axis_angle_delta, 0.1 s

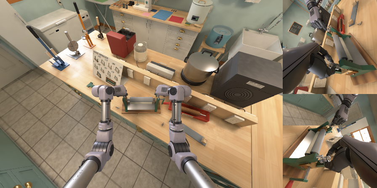R 599 -139 254, 40 0 -92, 19 98 8, 6, tips 16 32 124, 22 61 125, 5 45 63, -12 43 56, -28 40 51. L 598 143 244, 35 0 -94, -21 97 -8, 7, tips 16 -31 124, 22 -60 125, 5 -45 62, -12 -43 56, -28 -40 51. Base. Head 0 60. Camera 227 0 902, 50 0 -87, 0 -100 0

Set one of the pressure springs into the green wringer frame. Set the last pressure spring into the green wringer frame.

right position: 0.0 -0.1 -1.6; gripper: 0.0; thumb: 0.3 1.0 -0.3; index: -0.1 -1.0 -0.3; middle: 0.0 0.0 0.0; ring: 0.0 0.0 0.0; little: 0.0 0.0 0.0
left position: 0.0 0.0 -1.2; rotation: 0.20 -0.98 0.06 0.1; gripper: 0.0; thumb: 0.2 -1.1 -0.3; index: -0.1 1.0 -0.3; middle: 0.0 0.0 0.0; ring: 0.0 0.0 0.0; little: 0.0 0.0 0.1
base: 0.0 0.0 0.0
